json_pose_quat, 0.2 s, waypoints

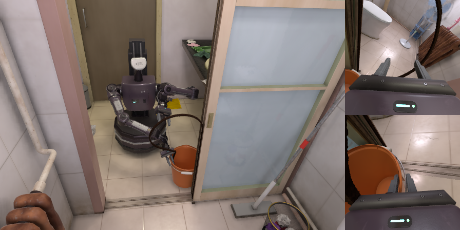R 600 235 242, 65 29 -70, 27 -95 -14, 20. L 629 166 672, 93 0 -37, 18 -87 45, 67. Camera 1818 22 1556, -82 13 -56, 13 99 4
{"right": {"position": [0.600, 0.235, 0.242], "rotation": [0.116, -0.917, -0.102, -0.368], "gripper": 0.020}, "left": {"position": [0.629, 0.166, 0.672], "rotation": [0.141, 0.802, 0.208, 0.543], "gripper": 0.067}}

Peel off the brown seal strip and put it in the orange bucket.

{"right": {"rotation": [0.116, -0.917, -0.100, -0.368], "gripper": 0.015}, "left": {"position": [0.630, 0.164, 0.673], "rotation": [0.141, 0.802, 0.205, 0.543]}}
